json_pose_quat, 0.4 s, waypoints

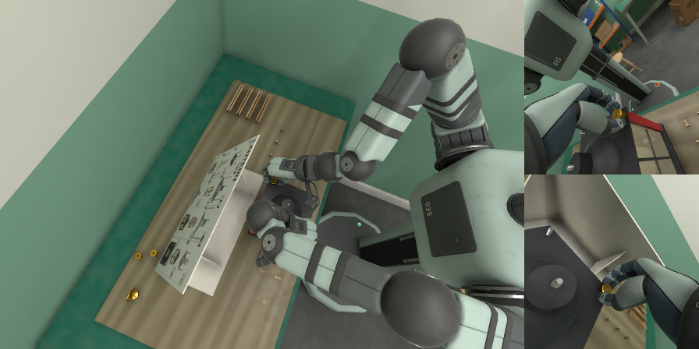R 495 -124 192, 8 -2 -100, 94 -33 8, 14, tips 13 25 104, 20 51 105, 5 53 106, -9 36 47. L 422 33 192, -8 -1 -100, 100 1 -8, 15, tips 12 -25 104, 20 -53 105, 5 -53 106, -8 -36 47. Base. Camera 572 147 880, -6 -38 -92, -100 -5 8
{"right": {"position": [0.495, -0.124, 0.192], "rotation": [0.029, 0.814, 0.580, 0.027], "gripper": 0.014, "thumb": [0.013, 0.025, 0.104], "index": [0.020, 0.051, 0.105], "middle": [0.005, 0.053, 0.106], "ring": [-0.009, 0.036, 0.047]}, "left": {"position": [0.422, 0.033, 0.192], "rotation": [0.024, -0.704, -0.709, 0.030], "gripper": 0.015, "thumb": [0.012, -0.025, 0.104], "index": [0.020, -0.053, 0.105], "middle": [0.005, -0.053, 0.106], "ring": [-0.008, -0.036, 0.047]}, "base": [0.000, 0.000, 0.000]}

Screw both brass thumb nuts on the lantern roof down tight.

{"right": {"position": [0.495, -0.126, 0.192], "rotation": [0.024, 0.755, 0.655, 0.024], "gripper": 0.016, "thumb": [0.013, 0.024, 0.104], "index": [0.020, 0.052, 0.105], "middle": [0.005, 0.054, 0.106]}, "left": {"position": [0.421, 0.034, 0.193], "rotation": [0.020, -0.630, -0.776, 0.030], "gripper": 0.017, "thumb": [0.012, -0.024, 0.104], "index": [0.020, -0.054, 0.105], "middle": [0.005, -0.054, 0.106]}, "base": [0.000, 0.000, 0.001]}
